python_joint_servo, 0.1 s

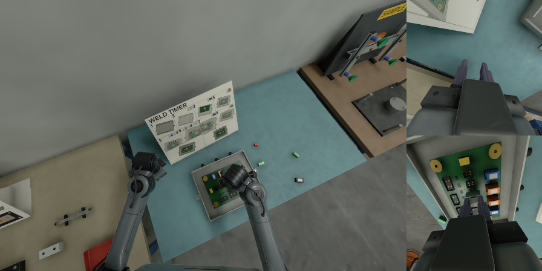R joints -18 -1 -15 116 -37 -100 -64, 291 -106 934, 0 -1 -100, 91 41 0, 19. L joints -16 5 -10 117 8 -100 -44, 329 209 937, 0 0 -100, -73 -68 0, 32. Torso joints 606. Base. Camera 216 2 1714, 36 1 -93, 3 -100 0
right.servo_j([-0.314, -0.023, -0.260, 2.017, -0.638, -1.753, -1.122])
right.gripper.move(0.019)
left.servo_j([-0.287, 0.080, -0.177, 2.034, 0.136, -1.740, -0.767])
left.gripper.move(0.032)
torso.move(0.606)
base.move(0.000, 0.000, 0.000)

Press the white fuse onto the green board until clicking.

right.servo_j([-0.310, 0.021, -0.345, 1.987, -0.638, -1.713, -1.041])
right.gripper.move(0.009)
